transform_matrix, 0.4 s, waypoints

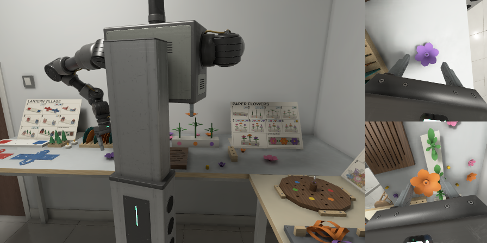R 448 -18 217, -1 -1 -100, 97 26 -2, 67. L 167 367 69, -5 -20 -98, -97 26 0, 80. Base. Camera -741 -369 474, 92 32 -24, 32 -95 -1
right matrix: -0.258 0.966 -0.014 0.448 0.966 0.258 -0.006 -0.018 -0.002 -0.015 -1.000 0.217; gripper: 0.067
left matrix: -0.251 -0.967 -0.048 0.167 -0.946 0.256 -0.198 0.367 0.203 -0.004 -0.979 0.069; gripper: 0.080
base: 0.000 0.000 0.000

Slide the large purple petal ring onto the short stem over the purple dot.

right matrix: -0.257 0.966 -0.012 0.460 0.966 0.257 -0.003 -0.012 0.000 -0.012 -1.000 0.225; gripper: 0.065
left matrix: -0.251 -0.967 -0.048 0.167 -0.946 0.256 -0.197 0.366 0.203 -0.004 -0.979 0.069
